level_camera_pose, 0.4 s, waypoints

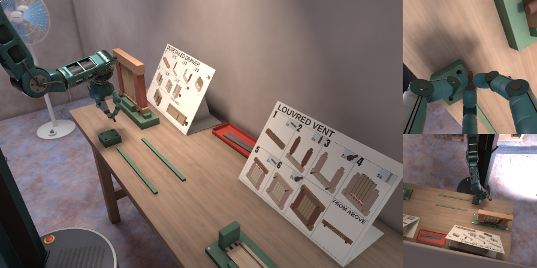R -374 632 1126, 18 98 6, 91 -14 -38, 9, tips 0 -12 151, 12 7 151, -11 6 151. Base. Camera 737, 0 55 84, 100 1 0
R406658532518598506591486462009t500500500i500500500m500500500 B500500500

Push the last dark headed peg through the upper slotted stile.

R408653536543589517587465466010t500520488i475484481m524486482
